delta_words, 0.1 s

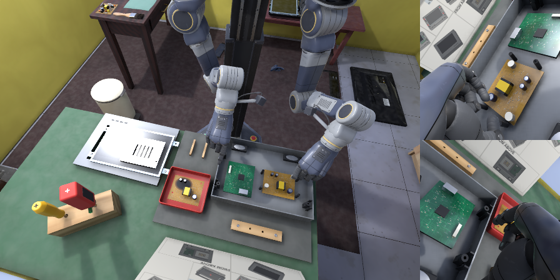R 49 634 355, 0 100 0, -24 0 -97, 71, tips 15 -12 123, 15 105 124, 6 43 75, -10 40 66, -21 39 59. L 303 652 272, 0 100 0, 69 0 73, 11, tips 18 -28 107, 17 -66 108, 6 -44 74, -10 -40 66, -22 -39 59. Base. Camera 1576, 1 86 52, 100 -1 0

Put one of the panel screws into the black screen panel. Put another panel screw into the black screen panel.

R left 2 down 1 away 1 tipnear 1 ccw 1 close 4t500506501i499496501m500500500r500500500l500500500 L left 1 near 2 tipaway 0 close 1t500499500i500500500m500500499r500500500l500500499 B500500500
